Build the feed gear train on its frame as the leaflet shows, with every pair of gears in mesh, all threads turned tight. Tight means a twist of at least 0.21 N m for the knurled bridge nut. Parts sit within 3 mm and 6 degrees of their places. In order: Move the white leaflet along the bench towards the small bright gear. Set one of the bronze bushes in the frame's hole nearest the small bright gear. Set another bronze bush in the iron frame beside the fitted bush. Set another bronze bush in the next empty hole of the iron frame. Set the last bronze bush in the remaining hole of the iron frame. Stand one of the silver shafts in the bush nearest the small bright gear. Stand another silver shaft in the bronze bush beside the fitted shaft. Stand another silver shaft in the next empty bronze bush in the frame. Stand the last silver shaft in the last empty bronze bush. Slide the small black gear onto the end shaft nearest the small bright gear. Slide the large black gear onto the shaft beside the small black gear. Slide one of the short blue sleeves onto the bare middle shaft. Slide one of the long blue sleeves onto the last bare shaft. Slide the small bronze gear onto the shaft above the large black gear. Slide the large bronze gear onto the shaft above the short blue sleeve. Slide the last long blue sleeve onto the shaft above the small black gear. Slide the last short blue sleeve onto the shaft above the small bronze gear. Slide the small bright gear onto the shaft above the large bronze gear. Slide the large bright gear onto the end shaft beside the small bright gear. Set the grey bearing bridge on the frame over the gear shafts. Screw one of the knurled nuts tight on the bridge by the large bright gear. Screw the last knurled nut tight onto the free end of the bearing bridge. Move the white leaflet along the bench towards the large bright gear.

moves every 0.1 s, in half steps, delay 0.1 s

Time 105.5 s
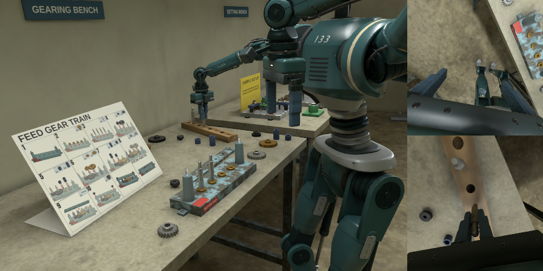C518 R493599644500600500580500560014e565523632 L541547423500600500480500598110e602474383

R500448500
R500446496
R502444473500498500500
R505446446
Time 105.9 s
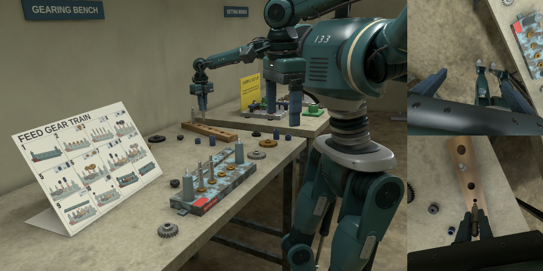C518 R493588642500600500579500561013e568522632 L541547423500600500480500598110e602474383

R509466418500498500500
R511488399500498500500
R512500390500496500500
R512502390
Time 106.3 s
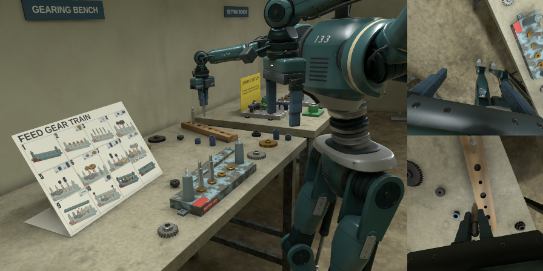C518 R495583622499600501578500562013e570522633 L541547423500600500480500598110e602474383

R512502390498496499500
R510502390
R511502388498496499500
R510502390
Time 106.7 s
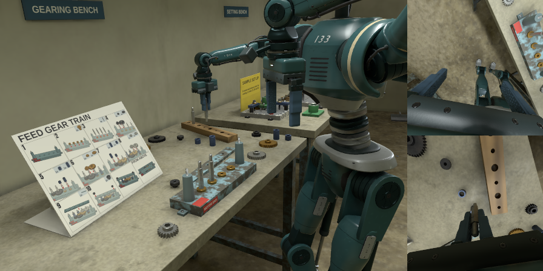C518 R498584601500600500577500564013e566522632 L541547423500600500480500598110e602474383

R511500392500498500500e451494487 Le498500499
R512500390500496500500
R509498385
R512502389
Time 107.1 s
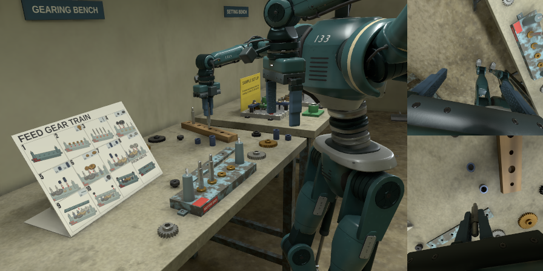C518 R500584574500600500575500566013e554521628 L541547423500600500480500598110e602474383

R510502390498496499500
R510502390
R509500392498496499500e419492444
R511500392e420488436
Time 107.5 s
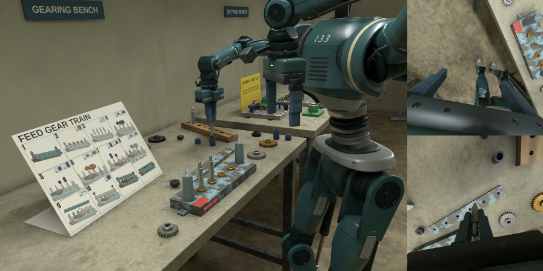C518 R503585551500600500574500568013e537519618 L541547423500600500480500598110e602473383

R512500390500498500500e420490427
R512500390500496500500e424496420
R509500392e431498414
R509500392499498502500e438498408
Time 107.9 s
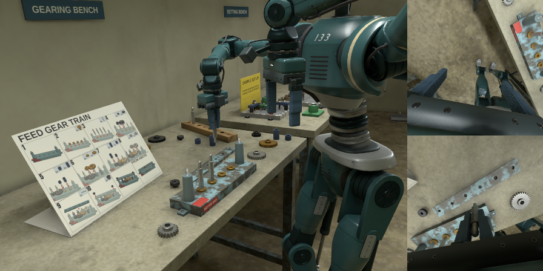C518 R506585530501600500572499569013e520518600 L541548423500600500480500598110e602473383

R509500392497496501500
R508502393
R508504404500496500500
R509508419
